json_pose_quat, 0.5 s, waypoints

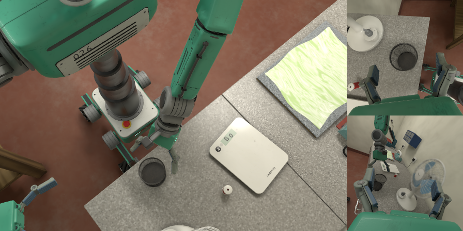R 432 -324 1197, 36 93 -7, 88 -32 35, 116. L 439 -85 999, 27 -59 -76, -91 -42 0, 116. Camera 598 -127 1917, -25 18 -95, 60 80 0
{"right": {"position": [0.432, -0.324, 1.197], "rotation": [0.279, -0.521, -0.514, -0.622], "gripper": 0.116}, "left": {"position": [0.439, -0.085, 0.999], "rotation": [0.186, 0.791, -0.505, 0.292], "gripper": 0.116}}

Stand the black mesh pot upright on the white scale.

{"right": {"position": [0.433, -0.324, 1.197], "rotation": [0.278, -0.520, -0.514, -0.622]}, "left": {"position": [0.454, -0.111, 0.939], "rotation": [0.186, 0.791, -0.505, 0.293]}}
